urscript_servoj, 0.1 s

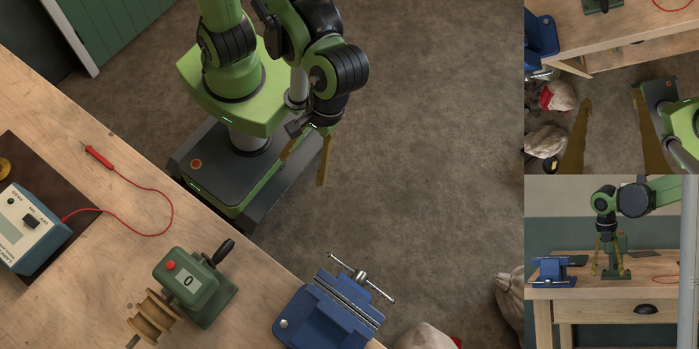R joints -70 -10 109 -16 84 71, 274 425 965, 28 0 -96, -1 -100 -1, 78. Torso joints 40. Camera 595 602 1751, -30 -27 -92, -63 78 -3
servoj([-1.2214, -0.1709, 1.8962, -0.2791, 1.4671, 1.2418])
rq_move(47)
set_torso([0.040])

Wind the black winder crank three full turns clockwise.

servoj([-1.1608, -0.1623, 1.9167, -0.3916, 1.4094, 1.1978])
rq_move(60)
